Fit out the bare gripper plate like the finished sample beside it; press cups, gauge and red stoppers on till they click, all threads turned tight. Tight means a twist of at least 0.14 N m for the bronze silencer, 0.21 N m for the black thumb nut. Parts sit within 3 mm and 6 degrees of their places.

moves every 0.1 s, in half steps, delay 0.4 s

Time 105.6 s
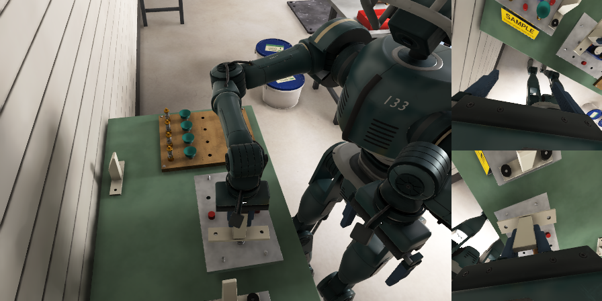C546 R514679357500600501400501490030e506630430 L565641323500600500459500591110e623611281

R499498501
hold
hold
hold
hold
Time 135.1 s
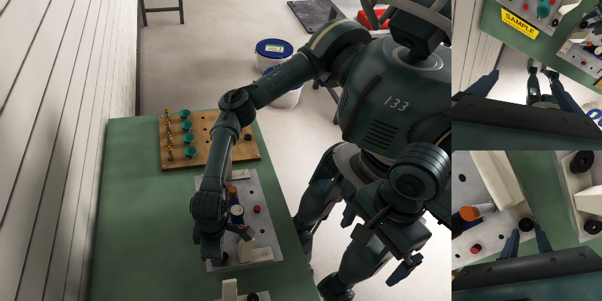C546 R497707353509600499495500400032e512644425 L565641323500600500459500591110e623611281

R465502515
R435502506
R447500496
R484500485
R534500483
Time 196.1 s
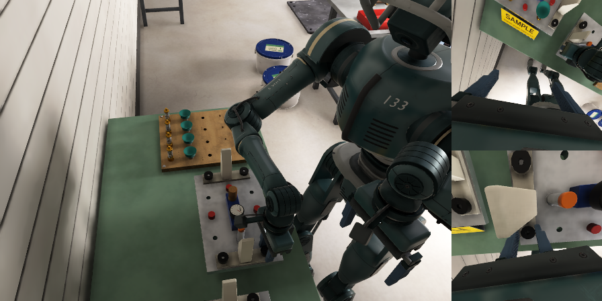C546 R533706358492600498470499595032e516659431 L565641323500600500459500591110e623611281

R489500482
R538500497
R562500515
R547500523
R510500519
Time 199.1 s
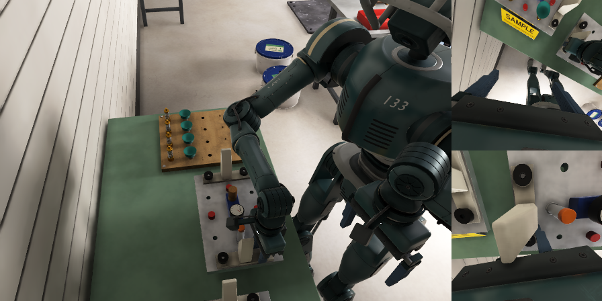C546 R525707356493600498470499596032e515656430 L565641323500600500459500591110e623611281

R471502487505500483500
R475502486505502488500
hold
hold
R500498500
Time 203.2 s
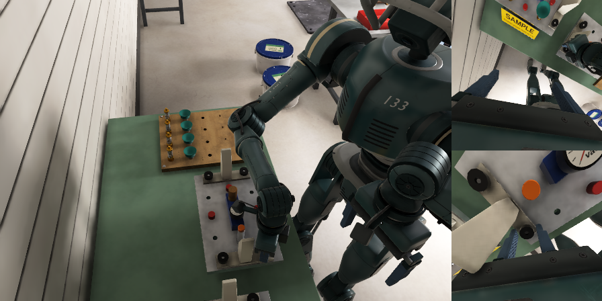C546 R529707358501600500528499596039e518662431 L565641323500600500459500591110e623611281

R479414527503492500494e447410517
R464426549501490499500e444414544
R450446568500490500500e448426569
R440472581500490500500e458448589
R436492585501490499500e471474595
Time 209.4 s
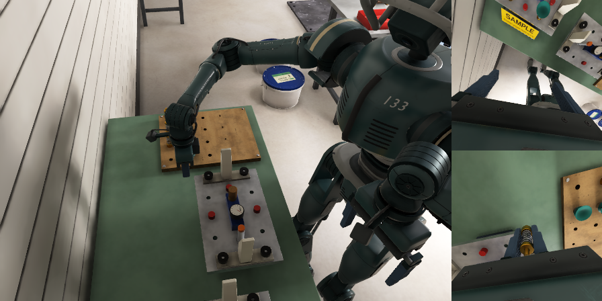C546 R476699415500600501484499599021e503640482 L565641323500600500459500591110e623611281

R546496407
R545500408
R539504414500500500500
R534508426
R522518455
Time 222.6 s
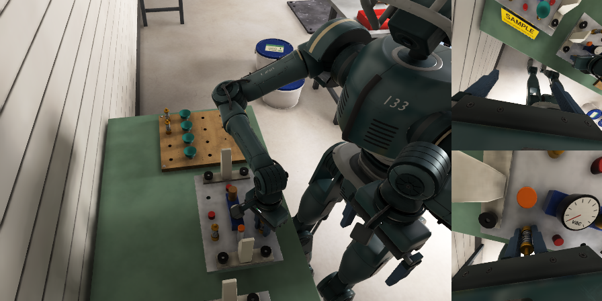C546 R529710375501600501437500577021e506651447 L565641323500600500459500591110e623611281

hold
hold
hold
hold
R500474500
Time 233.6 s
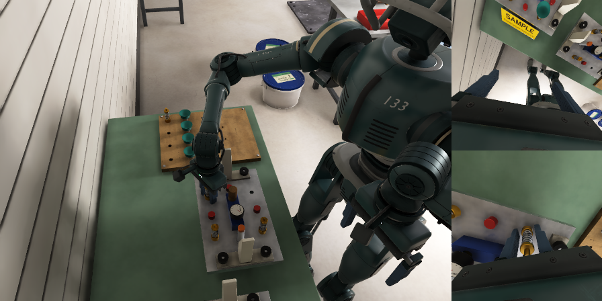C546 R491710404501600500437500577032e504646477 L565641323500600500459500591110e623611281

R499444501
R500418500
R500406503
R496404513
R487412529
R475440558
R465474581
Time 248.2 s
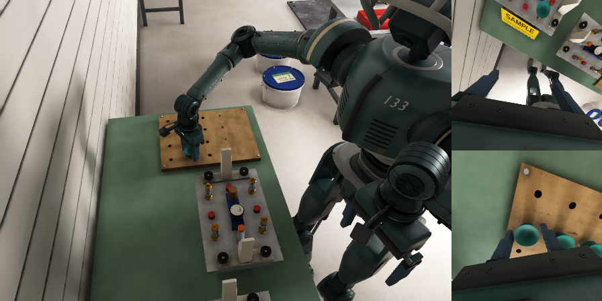C546 R473724461500600501436499577055e521642512 L565641323500600500459500591110e623611281

hold
R500500500500500500492
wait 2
R500472500
R501442496
R504424477
R513420455501500499500
R518424435e478484480
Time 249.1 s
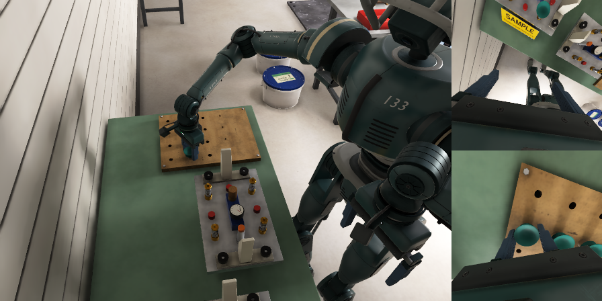C546 R473724461500600501436499577044e521641513 L565641323500600500459500591110e623611281

R521436422
R522444415
R522452412
R524454408
R524458408
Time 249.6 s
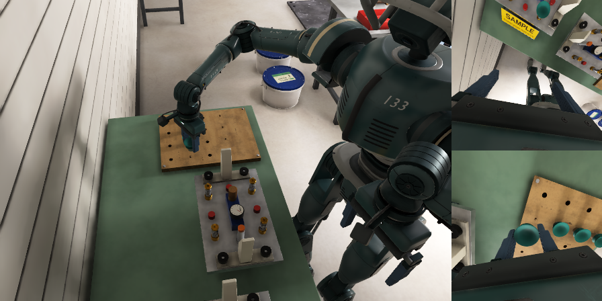C546 R476703450500600501437499577044e516637509 L565641323500600500459500591110e623611281

R526462405
R526466402
R526470402
R526474402
R526480402
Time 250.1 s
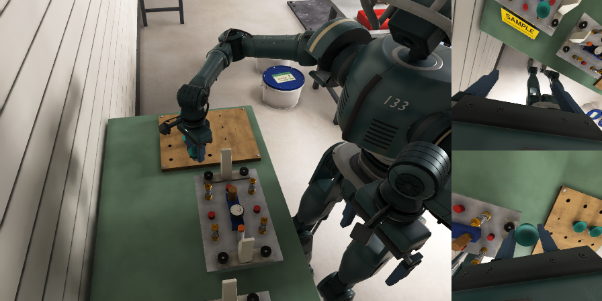C546 R482690424500600501437499577044e506638492 L565641323500600500459500591110e623611281

R526486402
R526490400
R526494400
R526498405
R524504417
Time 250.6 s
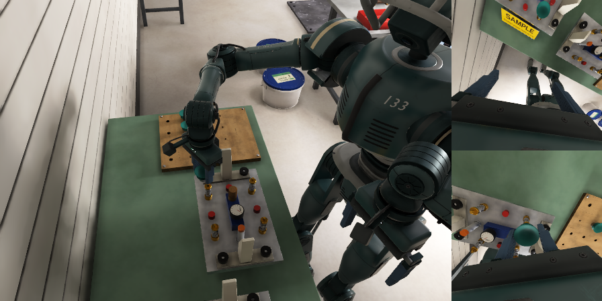C546 R489683397501600501437499577044e500638467 L565641323500600500459500591110e623611281

R513516447
R503526479
R501520496499500499500
hold
hold
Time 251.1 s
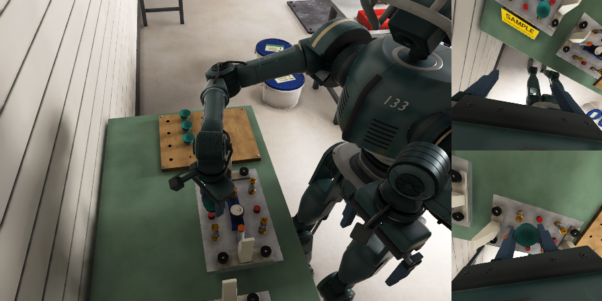C546 R496683372501600501437499577044e502637444 L565641323500600500459500591110e623611281

hold
hold
hold
hold
R501508501
R501516501500502500500
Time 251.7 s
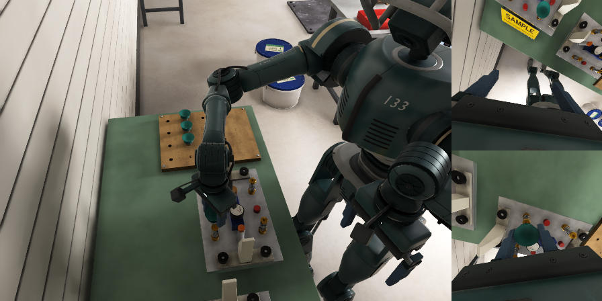C546 R496686370501600501437500577044e503639444 L565641323500600500459500591110e623611281

R501518501
R501516501
R501516501
R501518499
R500518500
R500518500
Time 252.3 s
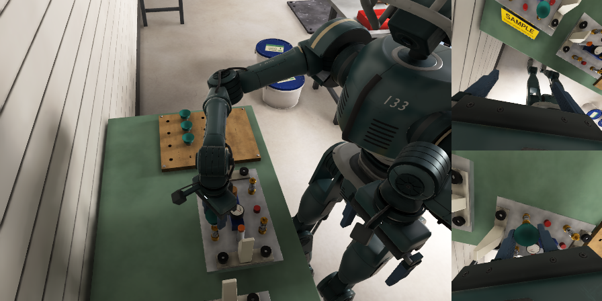C546 R496689371501600501437500578044e503640444 L565641323500600500459500591110e623611281

R500510500
hold
hold
R500516500
R500524500
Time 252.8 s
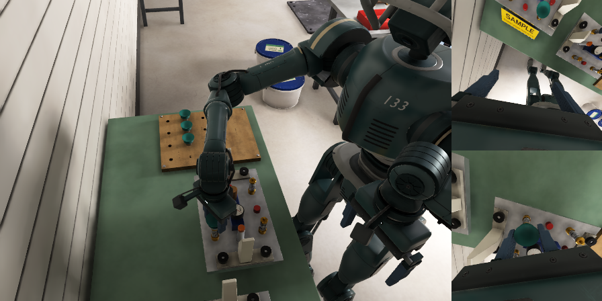C546 R497693370501600501437500578044e504642444 L565641323499600500459500591110e623611281

R500526500
hold
R500514503
R500506503
R500504500
hold
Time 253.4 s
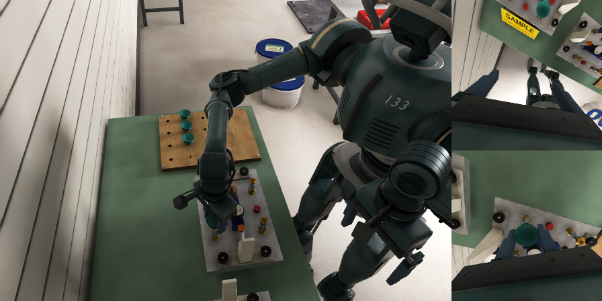C546 R496693370500600500437500578044e504642444 L566641323499600500459500591110e623611281

hold
hold
R501504501500500500511
hold
hold
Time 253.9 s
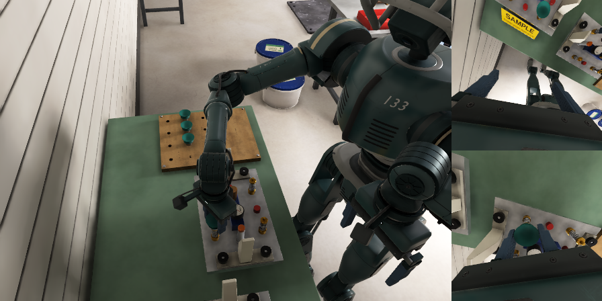C546 R496693370501600501437500578044e504642444 L565641323499600500459500591110e623611281

hold
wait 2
R499472499
R497442503
R497422516
R492418533
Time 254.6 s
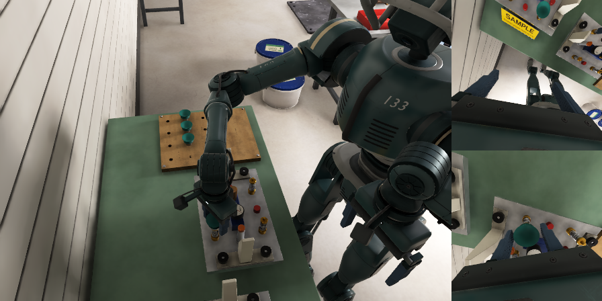C546 R497694370501600501437500578055e504642444 L565641323500600500459500591110e623611281

R485444562
R478478588e483470584
R474508600e490480598
R474522603
R475532599
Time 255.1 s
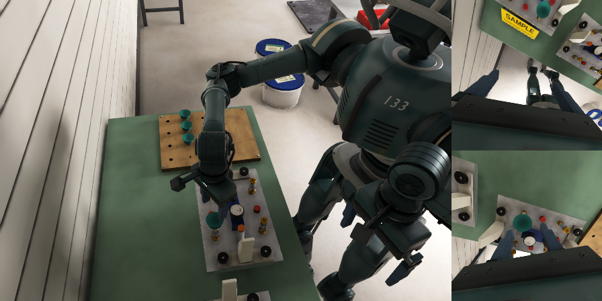C546 R496678374501600500437500578055e501635447 L565641323500600500459500591110e623611281

R474532598
R474532598
R475532599
R475530596501498501500
R474532598
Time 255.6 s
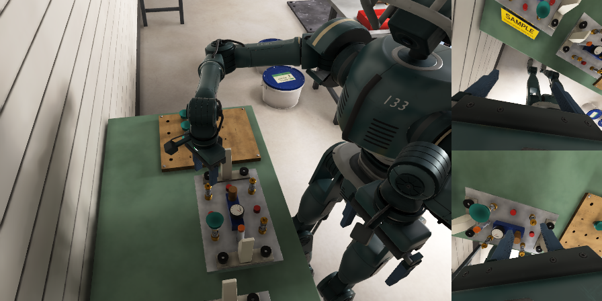C546 R489680403501600500437500578055e501634479 L565641323499600500459500591110e623611281

R475532596
R475532599
R474530598
R474530598
R474532598
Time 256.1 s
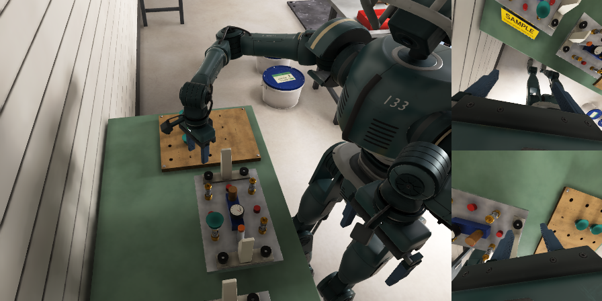C546 R482689431500600501437499577055e511634502 L565641323500600500459500591110e623611281

R475534596
R475540596
R478548588
R481560572
R486564552
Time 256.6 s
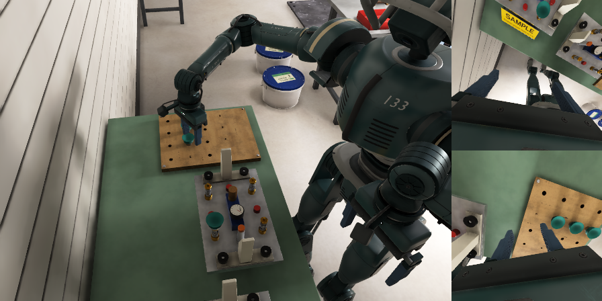C546 R475698458500600501437499577055e522632517 L565641323500600500459500591110e623611281

R493556526500500500500
R499542507
R500522500
hold
R500500500
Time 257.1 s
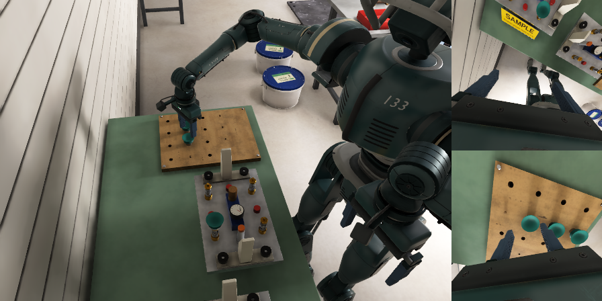C546 R470713478500600501437499577055e526634520 L565641323500600500459500591110e623611281

hold
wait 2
R500512500
R500526500
R500532500
R499528501
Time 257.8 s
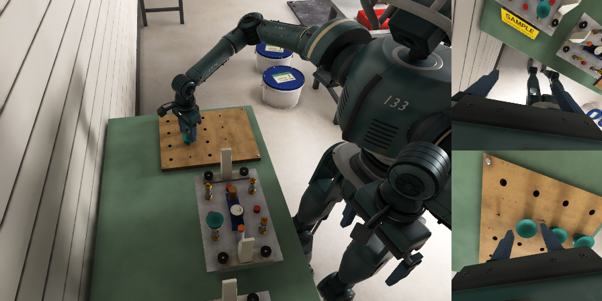C546 R470717478500600501437499577055e526635520 L565641323500600500459500591110e623611281

R500516500
hold
R500502500
R500500500500500500482
R500500500
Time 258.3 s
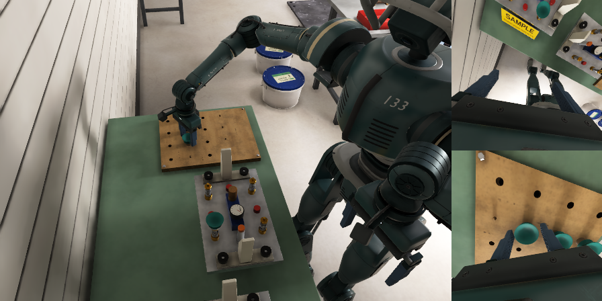C546 R470724479500600501436499577055e525637518 L565641323500600500459500591110e623611281

hold
hold
hold
R500500500500500500492
hold
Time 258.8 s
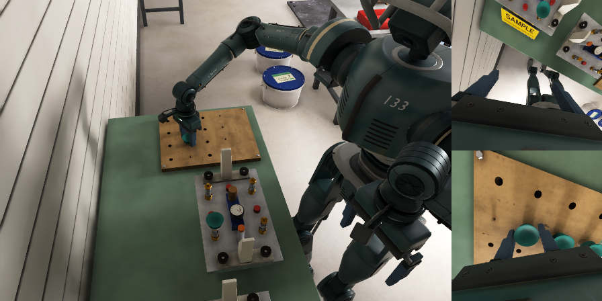C546 R470724479500600501436499577045e525637518 L565641323500600500459500591110e623611281

hold
R501472499
R505444491
R514434464
R524436438
R529438423
R531440418
R531442418
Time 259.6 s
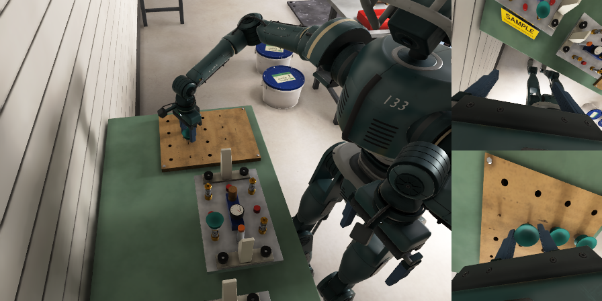C546 R472714475500600501437499577044e526634520 L565641323500600500459500591110e623611281

R532442416e470496470
R534444415
R534446415
R537450415
R539454414
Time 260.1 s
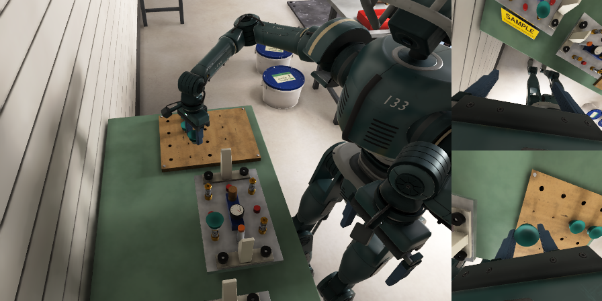C546 R480698452500600501437499577044e520633514 L565641323500600500459500591110e623611281

R545460411
R549466412
R552472412
R556478414
R561486415
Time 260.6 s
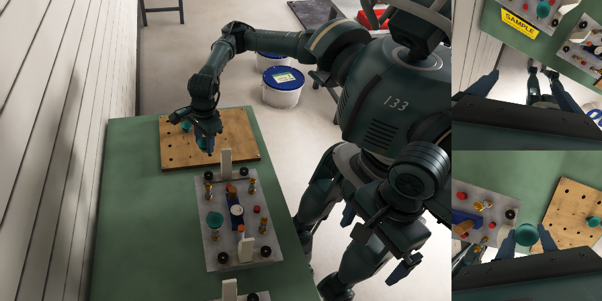C546 R490684428500600501437499577044e509634500 L565641323500600500459500591110e623611281

R564492415e478500413
R564498417500502500500
R566502417
R568506419e496496405
R567506420e500482411
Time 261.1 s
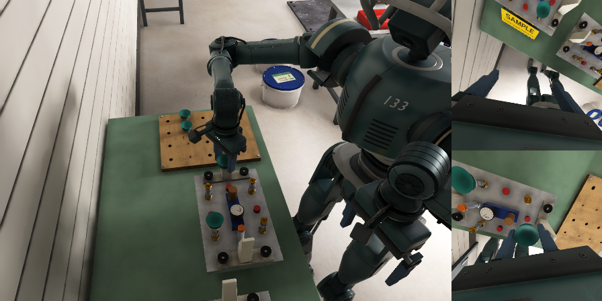C546 R506679404500600501437499577044e501636477 L565641323500600500459500591110e623611281

R564510426
R555514436
R535524459
R513530482499500499500
R504520496
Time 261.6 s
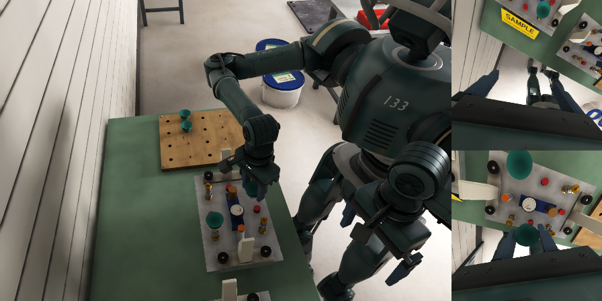C546 R524680381500600501437499578044e501634451 L565641323500600500459500591110e623611281

hold
hold
hold
R499500501
hold
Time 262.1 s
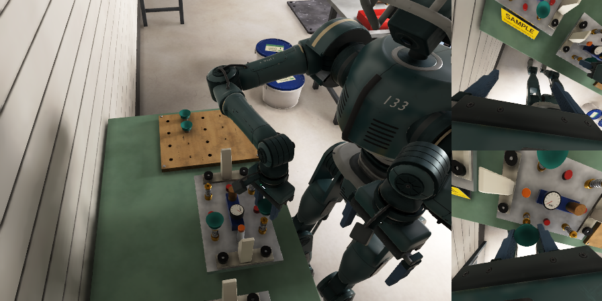C546 R529686375501600501437500578044e502637444 L565641323500600500459500591110e623611281

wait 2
R500508500
R500516500500498500500
R499518501
R499518501
R500518500
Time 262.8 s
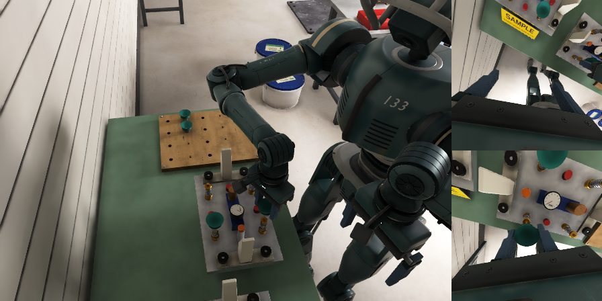C546 R529686375501600501437500578044e502638445 L565641323500600500459500591110e623611281

R500518500
R500518500
R500516500
R500508500
hold
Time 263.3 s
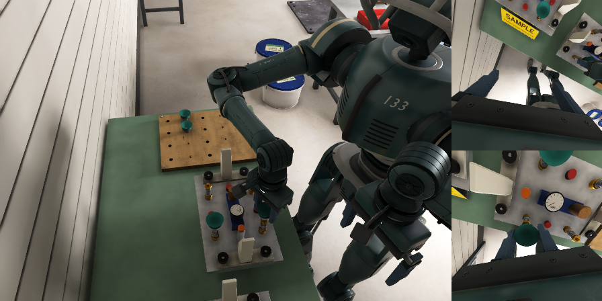C546 R529691376501600501437500577044e503640445 L565641323500600500459500591110e623611281

hold
R500516500
R500524500
R501526501
R500522503
R500514503
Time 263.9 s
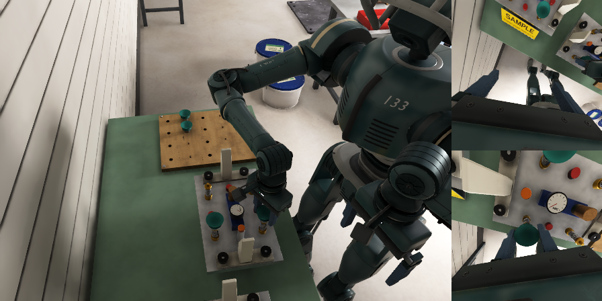C546 R529693376500600501437500577044e503641445 L565641323499600500459500591110e623611281

R500506503501500499500
R500504503
hold
hold
hold
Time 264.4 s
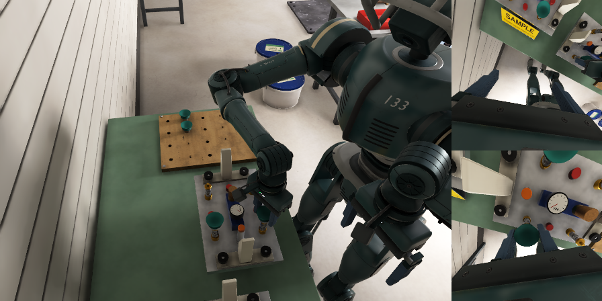C546 R529693375500600500437500577044e503641446 L565641323500600500459500591110e623611281

R500504503501500499511
hold
hold
R500500500
hold
hold
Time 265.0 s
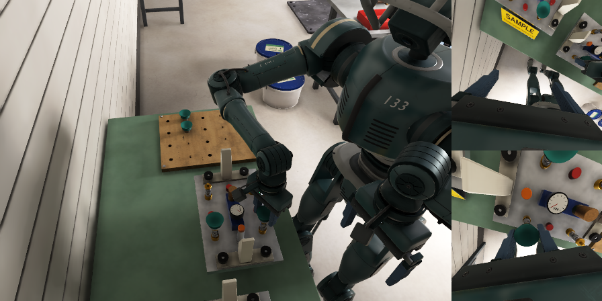C546 R529693375501600500437500577045e503641446 L565641323499600500459500591110e623611281

R500474500
R499446501
R492426515
R483422533
R469438558
R457458577e484460583
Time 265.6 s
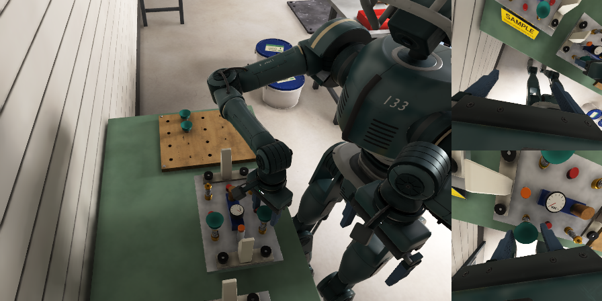C546 R529688376501600500437500577055e502639445 L565641323500600500459500591110e623611281

R454474587e490456598
R452482592
R452486592
R452490589501500501500
R454492590
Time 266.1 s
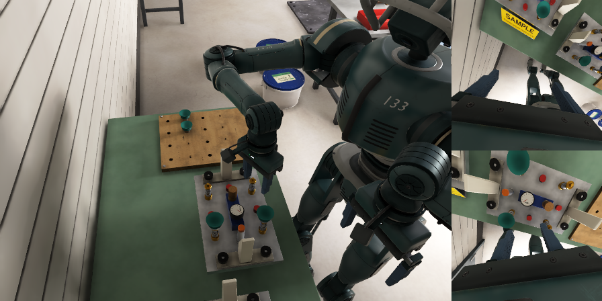C546 R520673393501600500437500577055e499628464 L565641323500600500459500591110e623611281

R452494592
R451500590
R452506589
R452510589
R452516589
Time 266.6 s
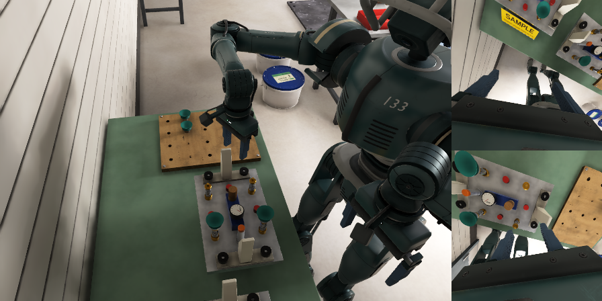C546 R507670418500600500437500577055e505626492 L565641323499600500459500591110e623611281

R454522587
R455528586
R453532585
R453538585
R456542584
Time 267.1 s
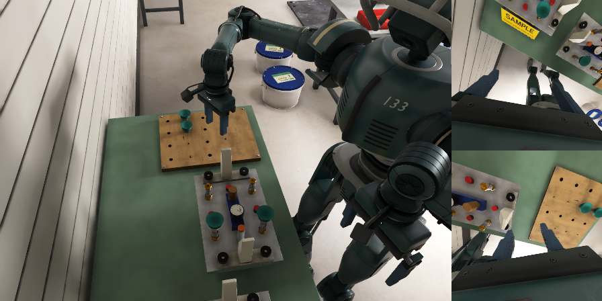C546 R494673444500600500437500577055e518626514 L565641323499600500459500591110e623611281

R456542582
R456544582
R456546582
R457548580
R459554576
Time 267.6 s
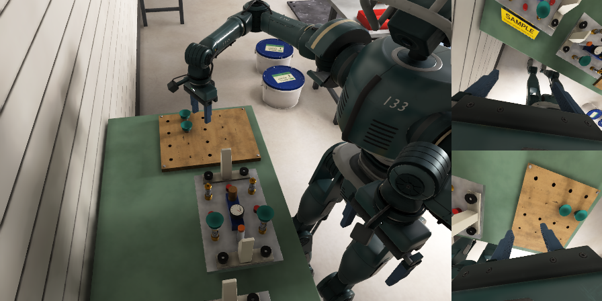C546 R482684467500600501437500577055e530625524 L565641323499600500459500591110e623611281

R463564569
R468572560
R478578542
R488576522
R495560509
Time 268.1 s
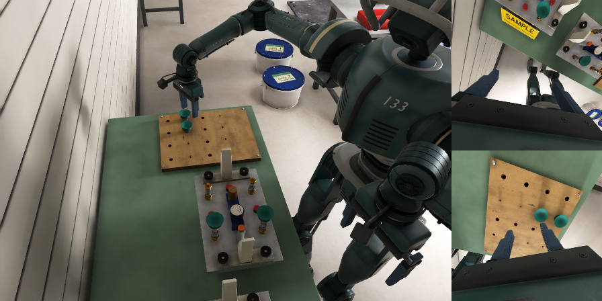C546 R471699489501600501437500577055e533626526 L565641323499600500459500591110e623611281

R497542500e488506489
R499520499
hold
hold
hold
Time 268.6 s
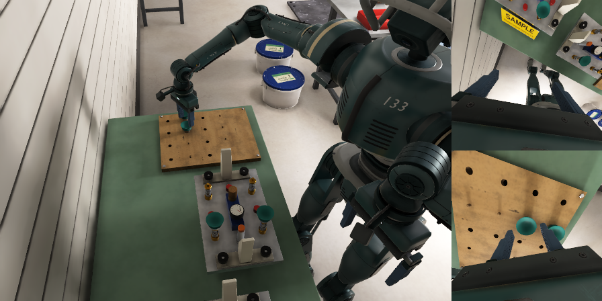C546 R467717496500600501437499577055e529630523 L565641323500600500459500591110e623611281

hold
R501512499
R501526499
R500532500
R500528500
R501518499
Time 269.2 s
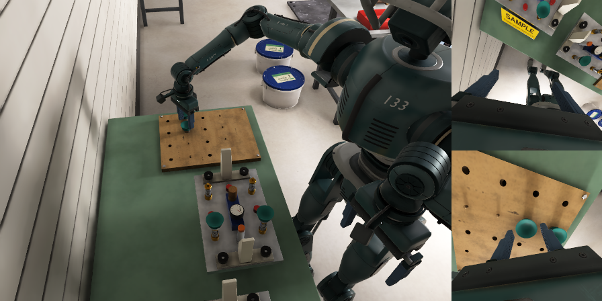C546 R467717496500600501437499577055e529630523 L565641323500600500459500591110e623611281

R500506500
hold
R500500500500500500482
hold
hold
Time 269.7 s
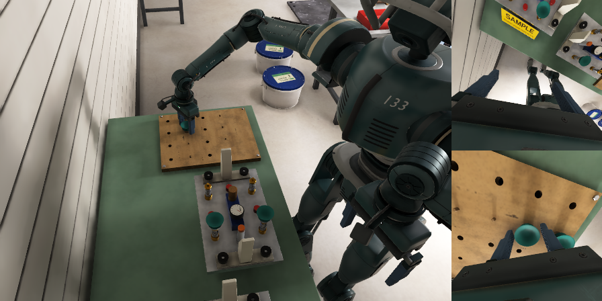C546 R468724496500600501437499577055e527633522 L565641323500600500459500591110e623611281

hold
R500500500
hold
R500500500500500500492
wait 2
R500472500
R501444496
R509428475
R514426451
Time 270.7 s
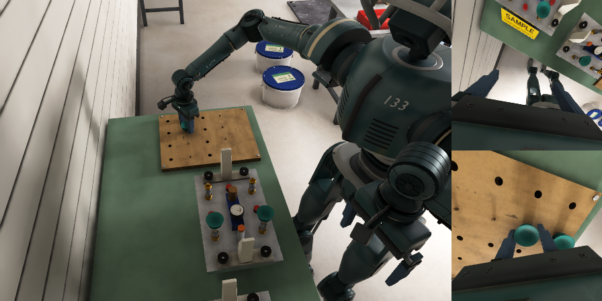C546 R467724496500600501437499577044e527633522 L565641323500600500459500591110e623611281

R518436430
R522450415
R525462407
R525468404
R525470404
